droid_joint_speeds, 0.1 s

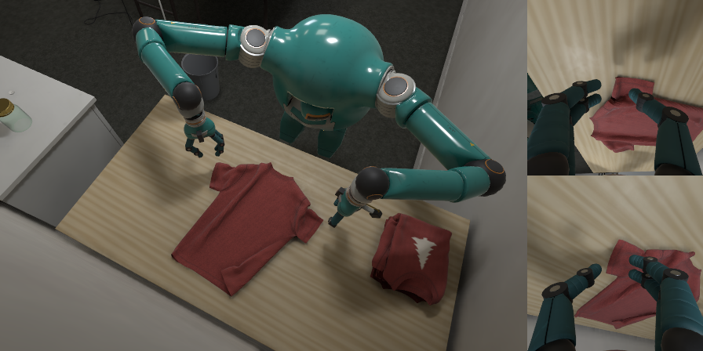R joints 107 92 -61 126 105 -84 -67, 438 -234 103, 7 13 -99, -61 79 6, 38, tips 0 -28 146, 12 27 147, -12 27 147. L joints 104 81 -55 118 -75 92 55, 457 210 107, -1 -12 -99, 99 -13 1, 39, tips 0 28 146, 12 -27 147, -12 -27 147. Torso joints 335. Base. Camera 823 135 950, -41 -18 -90, -43 90 1

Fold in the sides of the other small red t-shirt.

[0.22, 0.01, -0.27, 0.06, -0.03, 0.07, 0.74, 0.70, 0.000, 0.000, 0.000, 0.000, 0.000, 0.000, 0.000, 0.000, 0.000, 0.02, -0.07, -0.03, -0.03, -0.04, 0.04, 0.01, 0.69, 0.000, 0.000, 0.000, 0.000, 0.000, 0.000, 0.000, 0.000, 0.000, 0.003, 0.000, 0.000, 0.00]
